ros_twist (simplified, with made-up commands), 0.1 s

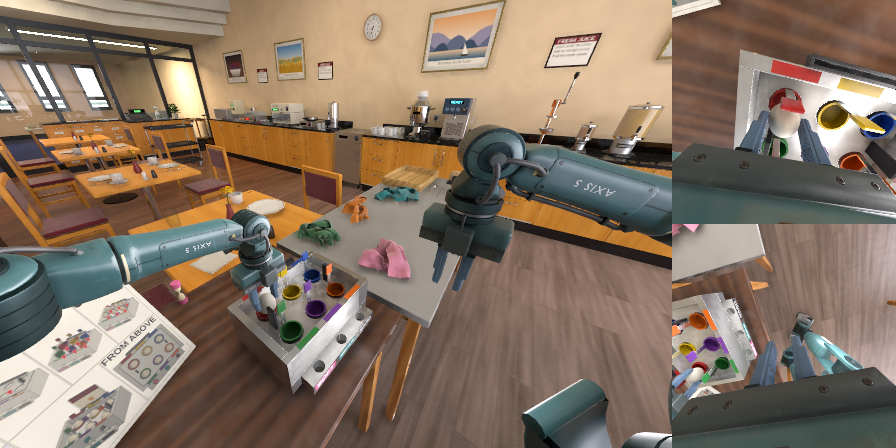R 322 -305 314, -1 1 -100, -84 -54 1, 22. L 543 4 146, 0 0 -100, 54 -84 0, 42. Base. Camera 115 -30 583, 82 -29 -49, -33 -94 0

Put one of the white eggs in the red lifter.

right_twist: {linear: {x: 0.000, y: 0.000, z: 0.000}, angular: {x: 0.00, y: 0.00, z: 0.00}}
right_gripper: {position: 0.022}
left_twist: {linear: {x: 0.013, y: 0.006, z: -0.009}, angular: {x: 0.00, y: 0.00, z: 0.00}}
left_gripper: {position: 0.040}
cmd_vel: {linear: {x: 0.000, y: 0.000}, angular: {z: 0.00}}
